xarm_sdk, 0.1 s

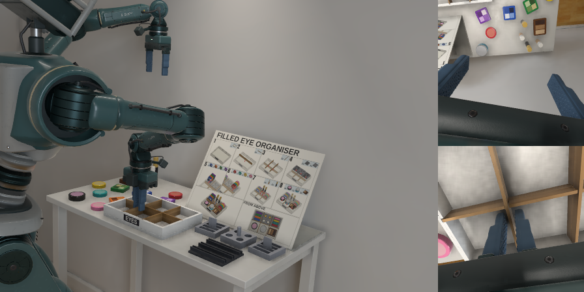R 356 68 41, -1 0 -100, 31 -95 0, 13. L 511 283 452, 0 0 -100, 0 100 0, 110. Base. Camera -296 -1292 604, 56 80 -23, 83 -56 7
right.set_servo_cartesian([356.3, 68.0, 40.5, 179.9, 0.4, 18.1])
right.set_gripper_position(102)
left.set_servo_cartesian([511.1, 283.2, 452.1, -180.0, 0.1, -180.0])
left.set_gripper_position(850)
base.move(0.0, 0.0, 0.0)

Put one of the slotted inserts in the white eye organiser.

right.set_servo_cartesian([360.5, 63.5, 62.5, 179.9, 0.4, 16.1])
